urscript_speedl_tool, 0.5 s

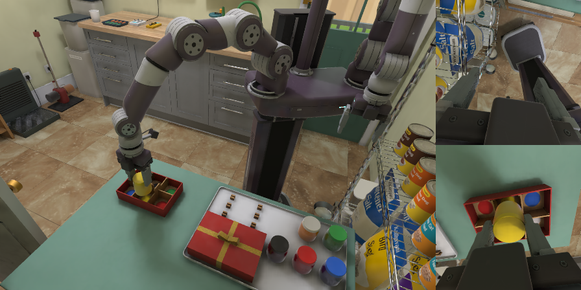R -233 614 555, 1 100 1, -92 1 39, 52. L 474 461 642, 0 100 1, -92 0 39, 94. Base. Camera 738, 3 64 77, 100 -4 0

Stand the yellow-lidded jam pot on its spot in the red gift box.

speedl(in_tool([0.000, 0.001, 0.083, 0.00, 0.00, 0.00]), a=5) # right
rq_move(140) # right
speedl(in_tool([0.000, 0.000, 0.000, 0.00, 0.00, 0.00]), a=5) # left
rq_move(0) # left
set_base([0.000, 0.000, 0.000])
